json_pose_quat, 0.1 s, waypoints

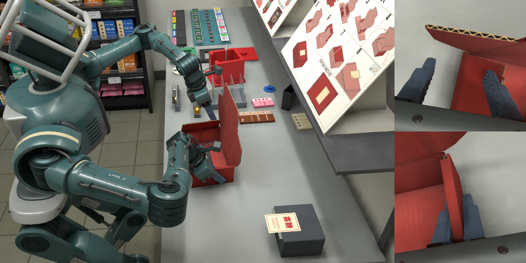R 494 -100 25, 60 1 -80, 1 -100 0, 9. L 503 124 133, 35 2 -94, 3 -100 -1, 62. Base. Camera 325 -922 889, 9 78 -62, 99 -15 -4
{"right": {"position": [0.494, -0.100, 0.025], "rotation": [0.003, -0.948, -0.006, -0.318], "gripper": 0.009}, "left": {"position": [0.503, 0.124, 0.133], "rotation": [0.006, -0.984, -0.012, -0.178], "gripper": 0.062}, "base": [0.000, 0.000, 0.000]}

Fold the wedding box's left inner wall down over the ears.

{"right": {"position": [0.495, -0.101, 0.019], "rotation": [0.003, -0.947, -0.002, -0.321], "gripper": 0.000}, "left": {"position": [0.504, 0.099, 0.111], "rotation": [0.006, -0.984, -0.008, -0.175]}}
